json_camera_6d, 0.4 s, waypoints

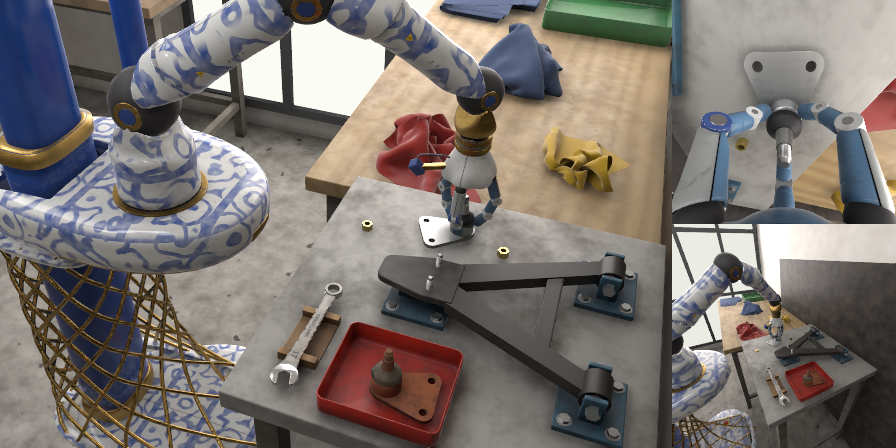R 224 -8 1247, 1 79 62, 45 -56 70, 36, tips 0 -25 146, 23 13 146, -23 13 146. Base. Camera 801, 0 -78 -62
{"arm": {"position": [0.224, -0.008, 1.247], "rotation": [-0.894, -0.274, 0.355, 0.448, -0.556, 0.700], "gripper": 0.036, "thumb": [0.000, -0.025, 0.146], "index": [0.023, 0.013, 0.146], "middle": [-0.023, 0.013, 0.146]}, "base": [0.000, 0.000, 0.000]}

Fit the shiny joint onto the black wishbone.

{"arm": {"position": [0.224, -0.024, 1.235], "rotation": [-0.894, -0.274, 0.355, 0.448, -0.556, 0.700], "gripper": 0.020, "thumb": [0.000, -0.007, 0.138], "index": [0.001, 0.000, 0.135], "middle": [0.001, 0.000, 0.134]}, "base": [0.000, 0.000, 0.000]}
